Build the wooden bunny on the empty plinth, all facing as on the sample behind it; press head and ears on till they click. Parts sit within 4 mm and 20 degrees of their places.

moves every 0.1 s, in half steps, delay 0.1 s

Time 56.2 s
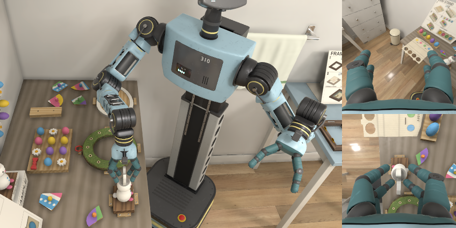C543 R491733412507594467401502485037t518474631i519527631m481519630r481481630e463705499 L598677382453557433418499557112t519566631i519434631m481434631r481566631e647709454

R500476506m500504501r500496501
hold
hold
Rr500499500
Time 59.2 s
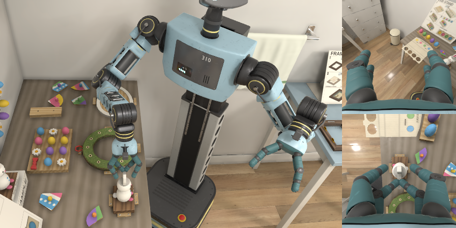C543 R491729414507594468401502485043t518470631i519530631m481506630r481495630e462703499 L599677383453557433418499557112t519566631i519434631m481434631r481566631e647709454

R498460493
R503458482m500497497r500503497
R509468471
R509484467
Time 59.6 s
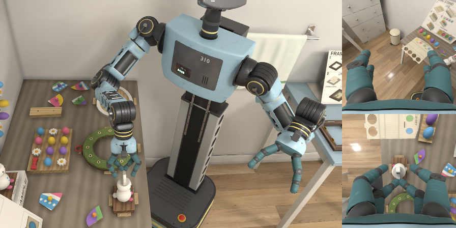C543 R490725412507594468401502485043t518470631i519530631m481506631r481494631e462702497 L598677382453557433418499557112t519566631i519434631m481434631r481566631e647709454

R505496470
R502506479r500503498
R499514491
R500518500
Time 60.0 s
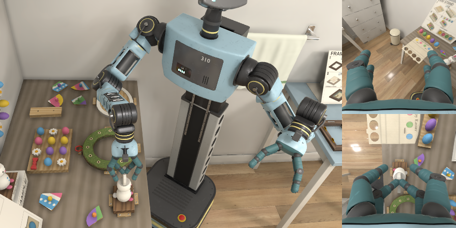C543 R492724407507594468401502485043t518470631i519530631m481507630r481494630e465699492 L598677382453557433418499557112t519566631i519434631m481434631r481566631e647709454

R501522503
R500524504
R499528504r500506498
R497526501m500494498r500508498
